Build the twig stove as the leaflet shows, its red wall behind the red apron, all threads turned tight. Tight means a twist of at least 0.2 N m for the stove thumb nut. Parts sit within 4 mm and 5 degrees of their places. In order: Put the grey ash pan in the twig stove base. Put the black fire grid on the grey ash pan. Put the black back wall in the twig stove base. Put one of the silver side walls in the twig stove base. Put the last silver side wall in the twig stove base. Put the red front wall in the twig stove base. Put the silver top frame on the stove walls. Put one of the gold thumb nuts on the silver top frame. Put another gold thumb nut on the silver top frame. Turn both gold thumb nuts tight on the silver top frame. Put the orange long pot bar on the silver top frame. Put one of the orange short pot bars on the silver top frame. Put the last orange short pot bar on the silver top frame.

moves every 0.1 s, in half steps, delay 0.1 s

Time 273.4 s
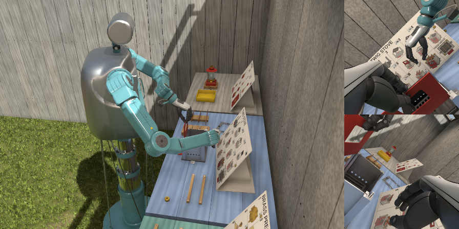C530 R547737571512594532534465588020t515529625i523565626m506564626e475685499 L508718602514599495403515519000t515459624i523449626m506448625e469679682

L500512500
L500510500
hold
L500500500
hold
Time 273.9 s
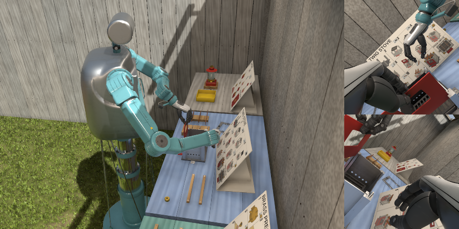C530 R547737571512594532534465588020t515529625i523565626m506564626e475685499 L508720602514599495403515519000t515459624i523449626m506448625e468680682

hold
L500516500
L500536500
L498552500e487514499
L498558500e487514497
L500562500e485518495
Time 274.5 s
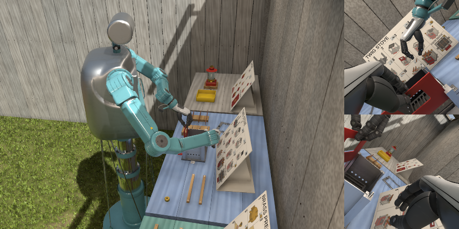C530 R547737571512594532534466588020t515529625i523565626m506564626e475685499 L508729602514599495403515519000t515459624i523449626m506448625e465683682

L500560500e484518493
L500546500e487514495
L498534500e491510496
L498526500
L500522500t504470484i495518491m499514492
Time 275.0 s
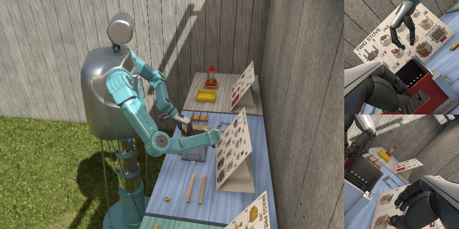C530 R547737571512594532534465588020t515529625i523565626m506564626e475685499 L508742602514599495403515519000t515459624i523449626m506448625e462687681

L500514500t501489496i499506498m500505498
L500504500t500501500i499499500m500499500
Lt500501500i499499500
Lt500501500i499498500m500498500
Lt500501500i499498500m500498500
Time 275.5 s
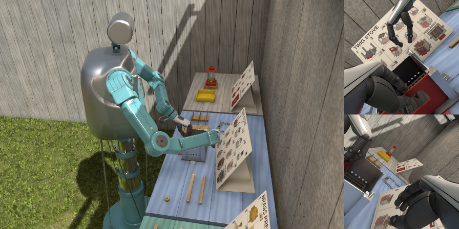C530 R547737571512594532534465588020t515529625i523565626m506564626e475685499 L508744602514599495403515519000t515461624i524447626m506446625e462687680

Lt500505500i500492500m500494500
Lt500510500i500489500m500491500
Lt500508500i501492499m500493500
Lt500504500
hold
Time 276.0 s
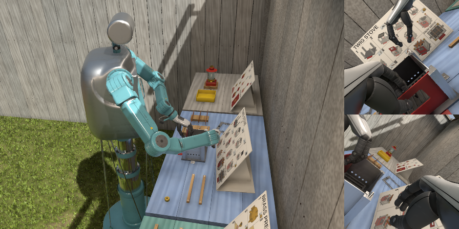C530 R547737571512594532534465588020t515529625i523565626m506564626e475685499 L508745602514599495403515519018t515470624i524437625m506437625e462687680

hold
hold
Li500501500
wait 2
L500478500
L500456500
L500450500
L500458500e513484505
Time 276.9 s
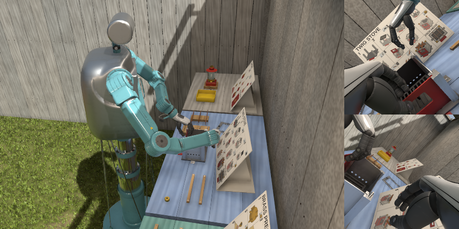C530 R547737571512594532534465588020t515529625i523565626m506564626e475685499 L508738602514599495403515519018t515470624i524437625m506437625e463685681

L500476500
hold
L500500500
hold
Li500499500
Lt500504501i500493502m500503498
Lt500517503i498480503m499514486
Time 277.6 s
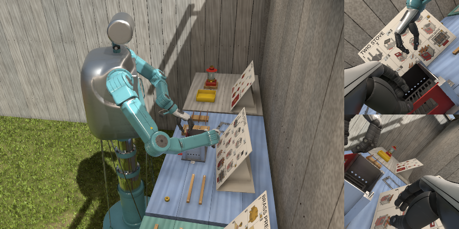C530 R547737571512594532534465588020t515529625i523565626m506564626e475685499 L508734602514599495403515519018t515470624i524436625m506437625e464684682

Lt500531501i495468501m499518469
Lt500535498i495467497m500514459
Lt500526496i494478495m501506469
Li495490497
Lm501501494
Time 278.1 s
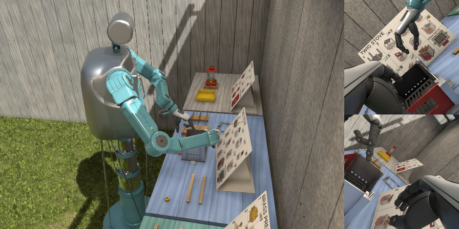C530 R547737571512594532534465588020t515529625i523565626m506564626e475685499 L508734602514599495403515519067t515509624i517397625m506457580e464684682

Lm500499496
Lm500499497
hold
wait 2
Rt500497500i500504500m500498498
Rt500486502i499516502m499488489
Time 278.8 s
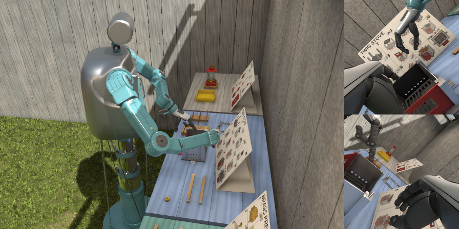C530 R547737571512594532534465588021t515529625i523566626m506564625e475685499 L508734602514599495403515519072t515512623i515394624m506456575e464684682

Rt500472501i496530501m499481472
Rt500465498i495532498m500482461
Rt500472497i494524496m501494466
Ri495512497m501499482
Rm500499493
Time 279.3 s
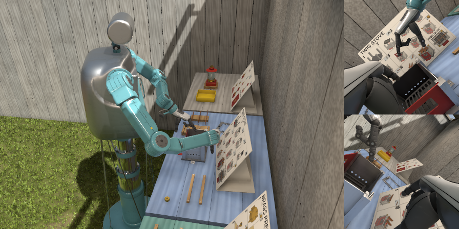C530 R547737571512594532534465588069t515490623i517605624m506544579e475685499 L508734602514599495403515519072t515512623i515394624m506456575e464684682

Rm500500495
hold
hold
hold
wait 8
Re505494495
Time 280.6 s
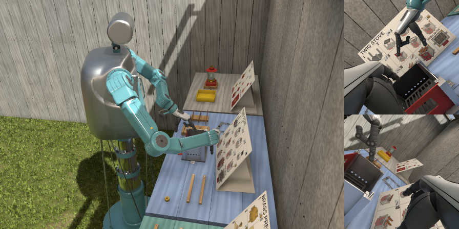C530 R547737571512594532534465588071t515488623i515604624m506544575e475685499 L508734602514599495403515519072t515512623i515394624m506456575e464684682

Re513482487
Re519472483
Re521468485
Re522466487
Re520468489
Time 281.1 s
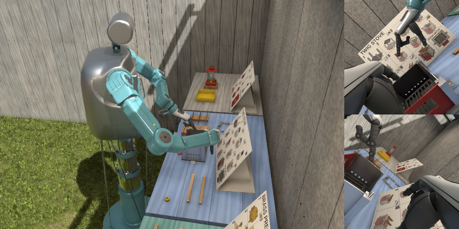C530 R547737572512594532534466588071t515488623i515604624m506544575e480678496 L508734602514599495403515519072t515512623i515394624m506456575e464684682

Re521470491
R497490505500504500500t500511502i500493501 L503494503500504500500t500490502i500511502
R493468514499510502500t500516501i500488501 L511482512502512500500t500484501i500516500
R488462521497514505500t500516496i500489500 L517480519503516497500t500485499i500515497
R487474525497516505500t500512491i500494498 L519486520503518497500t500489493i500512489
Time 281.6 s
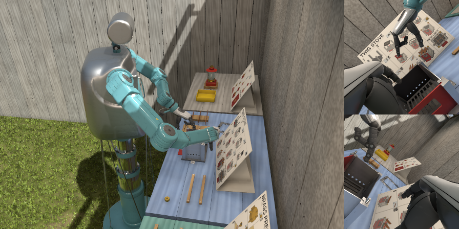C530 R545732574512594530540467586049t515503623i515591626m506544575e484668492 L510731604515599496405515526049t515498624i515411624m506456575e465681685

R485484526497516505500t501512484i500493490 L519492518504518499500t501490487i501512484
R482486529499516504500t501510486i501488482e512480499 L519494518504518499500t501490485i501510487
R479486534499518506500t501512491i501490484 L519496522503520497500t501490489i501510494
R476490540497524507500t501510497i501491492 L522496526503524497500t501488494i501508498
R479492544496528507500t500502499i499501501 L526494531506528499500t500494497i501503498m500500499
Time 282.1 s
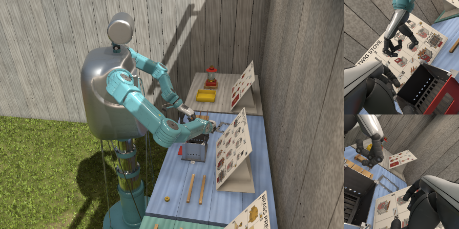C530 R540728582512596526555472578024t517521607i516576608m506544575e485668492 L516730610516599496412516544024t516481607i517428608m506456575e467674693

R478494548496532507500t500503499i500499499m500500498 L530496534508532498500t500500499i500502500e512450532
R475496551494536508500t499500500i501495499m500499500 L535496537507534496500t500499500e513446530
R471498554494538508500t500501500i501493498 L536498539507536496500e513444528
R472496556494538508500t500501500m500500501 L534498539507536496500t500497500e515442521
R472496558494538508500i500499500 L534498539505536497500t500494498i501507497m500500499
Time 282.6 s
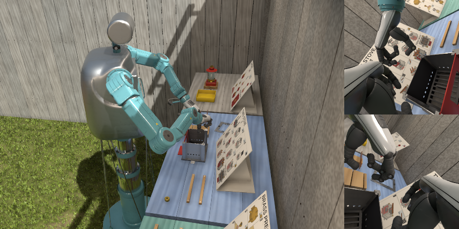C530 R533727596512598517580480557019t516523606i517570607m506543574e480685506 L525729619519598498431514571019t516477607i517430608m506456574e470660700

R472498556494536508500t501504499i501497499m500500497 L536498539506536499500t500499500i500501500m500500501
R470498556494536508500t500499500i500500501m500500499 L535498537508536498500i500499500m500500501
R469498554494536508500t500501500i500497500 L533496536507536496500
R475498545495528505500t500499501i499501501m500500502 L527498529505528497500
R483498533495520505500i500501500m500500501 L524496525503520497500
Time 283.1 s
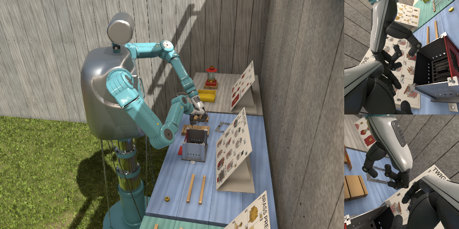C530 R526726610509599509595488530016t517525606i517568608m506543574e478694528 L534728629521598497457512590017t516476606i517431607m506456574e480637695

R485500526497518505500 L523494519503516497500e527448455
R487500525497516503500 L521496518503516497500e513482476
R483500535497520505500 L518502525506522499500e510490479
R476500549496530507500 L526502533508530498500e508500482
R471500554494534508500 L533498537508534498500e507510484
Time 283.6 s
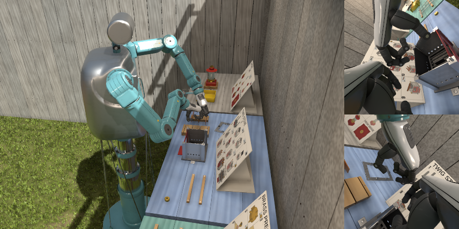C530 R522726619505600505599494510017t517524607i517570608m506543574e476695544 L540727635524597497477509597017t516476607i517431607m506456574e485630686

R471502554494534508500e499480586 L532502542510536498500e508520482
R478506546496530507500e512472569 L534502539509536496500e509528477
R485512532497522505500e511474549 L535502535507534496500e507538478
R490510519499512502500e507484529 L529504528505530497500e507544478
R496504507 L522506524506522499500e503540477
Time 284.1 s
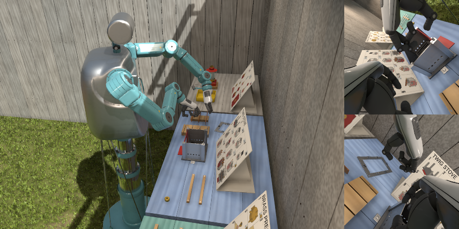C530 R516728629501600500599499486017t517524607i517570608m506543574e477690561 L549728645525597496508502600017t516476607i517431607m506456574e487639681

L512506516504512499500
R500500500500500502500
R500500500
hold
hold
hold
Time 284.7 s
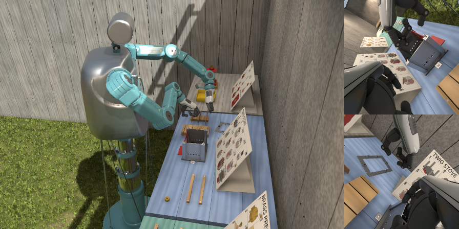C530 R516729629500600500599500486017t517524607i517570608m506543574e477690561 L551729647526597496514500599017t516476607i517431607m506456574e487643679

hold
R500502500
hold
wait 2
L500500500500502500500 B502503498
B506510493
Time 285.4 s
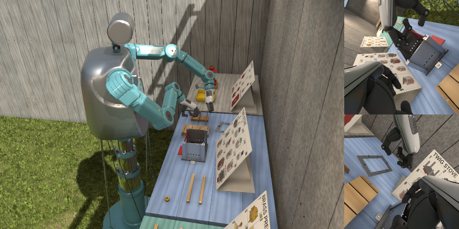C530 R516729629500600500599500486017t517524607i517570608m506543574e477690561 L551728647526597496514500599017t516476607i517431607m506456574e487643679

L500500502500500500500 B511519486
B517529479
B523538474
B527544469
L502502501 B530549465
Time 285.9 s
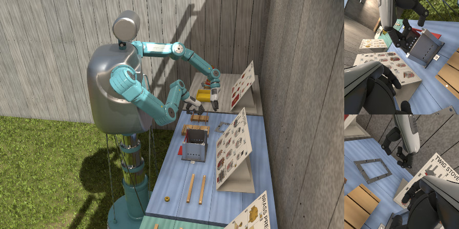C530 R526729639500600500597500477017t517524607i517570608m506543574e482690574 L563728654525597494522500597017t516476607i517431607m506456574e502642692

R502500500 B532552462
B534554460
B534555460
B533553462
B531550464
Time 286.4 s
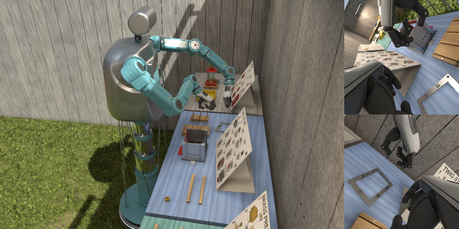C530 R547729654500600500593500463017t517524607i517570608m506543574e493690597 L585729664524597490537500593017t516476607i517431607m506456574e531642709

B528545467
B524538472
B519531478
B513523484
B507513490
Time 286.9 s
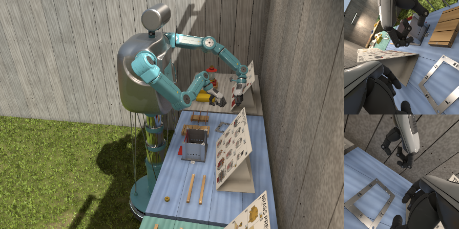C530 R562729663500600500589500454017t517524607i517570608m506543574e503690611 L601729668523597488546500589017t516476607i517431607m506456574e551642719

hold
hold
hold
hold
hold
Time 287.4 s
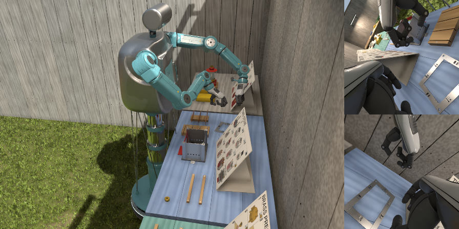C530 R562729662500600500588500453017t517524607i517570608m506543574e503690611 L601728668523597488547500589017t516476607i517431607m506456574e552642719

hold
hold
hold
hold
R500502500 L500502500
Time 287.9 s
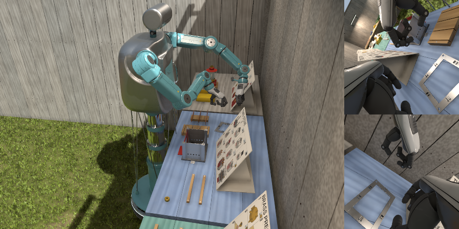C530 R562729662500600500588500453017t517524607i517570608m506543574e503690611 L601728668523597488546500589017t516476607i517431607m506456574e552642719

R500510500e514500491 L500510500e500516508
R500524500e529504483 L500526500e501532514
R502538500e532514480 L500540502e504546516
R502550500e531520483 L502550500e503556514
R500552500e527522485 L500552500e503558512
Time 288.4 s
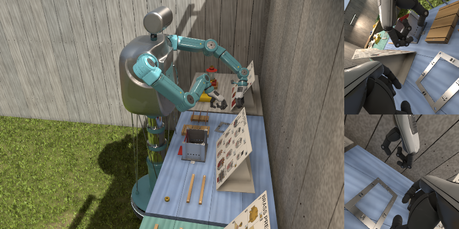C530 R563737663500600500589500453017t517524607i517570608m506543574e509692608 L601737668523597488547500588017t516476607i517431607m506456574e552652722

R500546500e524524488 L500546500e505550511
R500540500e522526491 L500540500e507542511
R500540500500500502500e522526491 L500542500e507544511
R500540500e523526493 L500540500e507542511
R500540500e523524493 L500540500e507542511
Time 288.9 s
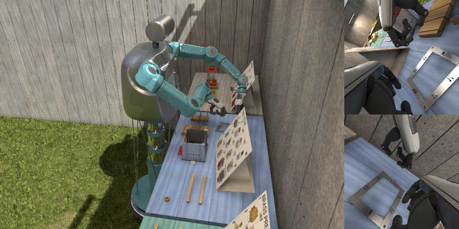C530 R562749663499600500589501453017t517524607i517570608m506543574e515699605 L601749668523597488547500589017t516476607i517431607m506456574e554664725

R500538500e523522493 L500538500500500500500e507542513
R500540500e519528496 L500540500e505544513
R500536500e514536497 L500536500e507540515
R502526500e511538495 L500526500e509532521
R500512500 Le504520518
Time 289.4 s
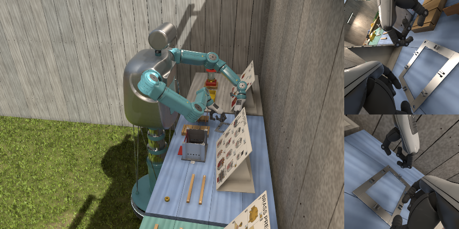C530 R563758663499600500588501453017t517524607i517570608m506543574e520708604 L601758668523597488547500589017t516476607i517431607m506456574e556675729

R500502500
R500498500500500498500
hold
hold
hold
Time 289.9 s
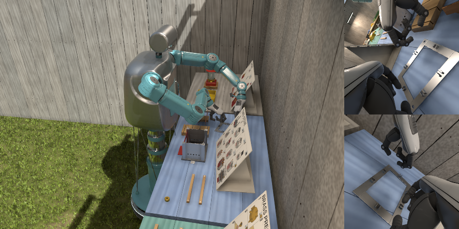C530 R563758663500600500589500453017t517524607i517570608m506543574e520709603 L601758668523597488547500589017t516476607i517431607m506456574e556676730

L500500500
L501500496495498497500
L506498490490498494500
L509496488486496493500e497504507
L515496486483494490500e497502507
